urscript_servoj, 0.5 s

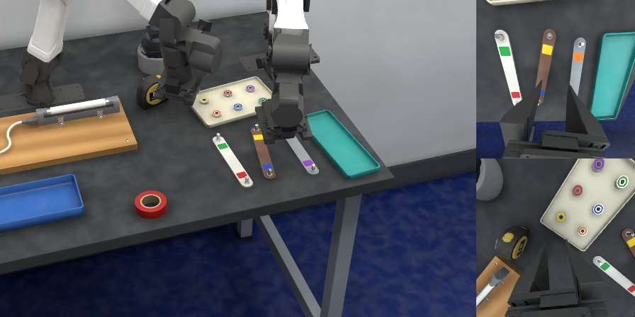R joints 48 20 97 66 73 84, 221 16 73, -24 16 -96, 58 81 -1, 35. L joints 22 47 54 88 90 13, 415 148 65, -14 5 -99, 15 99 3, 47. Camera 1642 -401 1066, -73 28 -63, 33 94 3
servoj([0.8413, 0.3479, 1.6850, 1.1472, 1.2801, 1.4608]) # right
rq_move(136) # right
servoj([0.3762, 0.8164, 0.9375, 1.5354, 1.5651, 0.2228]) # left
rq_move(95) # left

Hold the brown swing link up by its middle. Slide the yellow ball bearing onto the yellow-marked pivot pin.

servoj([0.9390, 0.3686, 1.7357, 1.0240, 1.2455, 1.6527]) # right
servoj([0.4150, 0.8863, 0.8456, 1.5711, 1.5554, 0.2390]) # left
